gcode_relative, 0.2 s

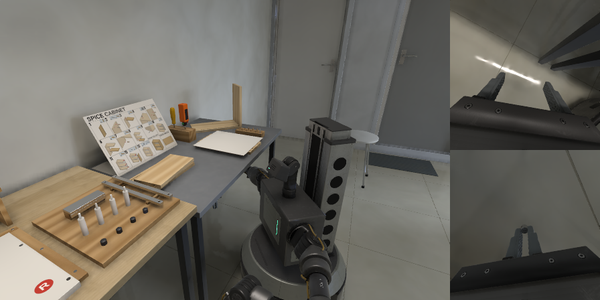R 327 -682 70, -4 10 -99, -93 -37 0, 12. L 499 381 324, 38 -18 -91, -42 -91 0, 80. Base. Camera 533 908 1279, -17 -90 -40, -98 20 -3

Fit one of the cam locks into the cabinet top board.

T1 G91 G1 X9.5 Y45.1 Z1.0 A-0.3 B-2.0 C12.0 S0.0
